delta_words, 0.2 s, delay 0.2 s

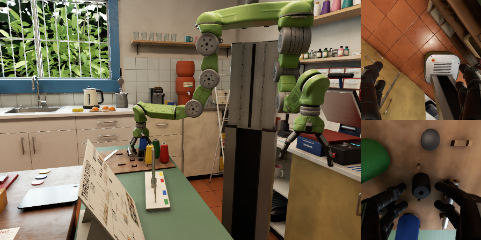R -233 444 1382, -5 99 13, -94 0 -33, 48, tips 19 -32 146, 18 32 146, -18 32 146, -18 -32 146. L 433 277 795, 0 100 0, -88 0 48, 126, tips 18 74 147, 18 -74 147, -18 -74 147, -18 74 147. Base. Camera 484, 0 18 98, 100 -1 0

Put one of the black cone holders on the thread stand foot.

R right 0 close 23t500512500i500487500m500487500r500513500 L right 0 tipaway 0 B500500500
